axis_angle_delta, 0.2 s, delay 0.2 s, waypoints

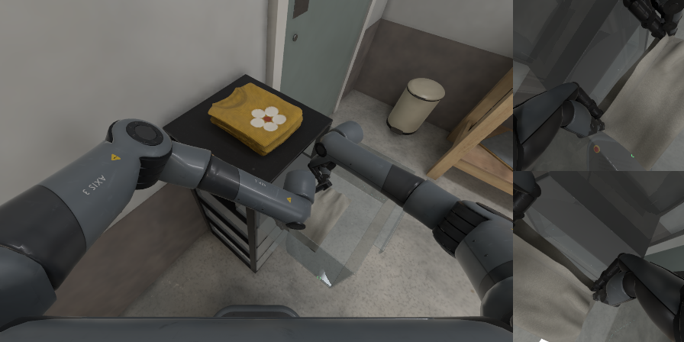R 568 -238 706, -30 -35 -89, 58 67 -46, 0, tips 13 43 123, 24 48 124, 6 52 126, -13 48 121. L 414 -104 706, -42 -21 -88, -73 -50 47, 0, tips 14 -40 124, 24 -48 124, 6 -50 126, -13 -48 121. Base. Head 0 55. Camera 122 0 1405, 57 0 -82, 0 -100 0

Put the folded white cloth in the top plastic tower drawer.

right position: 0.2 0.3 -0.8; rotation: 0.91 -0.35 0.21 0.8; gripper: 0.0; thumb: 0.8 3.3 -1.7; index: -0.2 -2.0 -1.0; middle: 0.0 -1.4 -0.8; ring: 0.0 0.0 0.0
left position: 0.0 0.2 -0.5; rotation: 0.35 -0.94 -0.03 0.9; thumb: 0.8 -3.3 -1.6; index: -0.2 1.8 -0.8; middle: 0.0 1.2 -0.7; ring: 0.0 0.0 0.0
base: 0.0 0.0 0.0
head: 0.1 0.0
